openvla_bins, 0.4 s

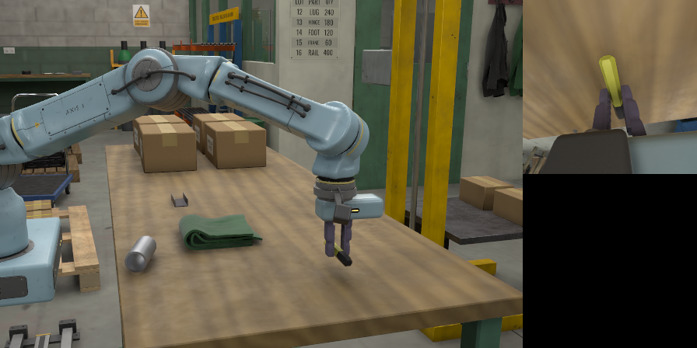R 119 123 953, 0 98 21, 98 -4 21, 15. Base. Camera 369, 0 -98 -21

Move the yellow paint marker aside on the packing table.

128 128 128 128 128 128 30 128 95 128
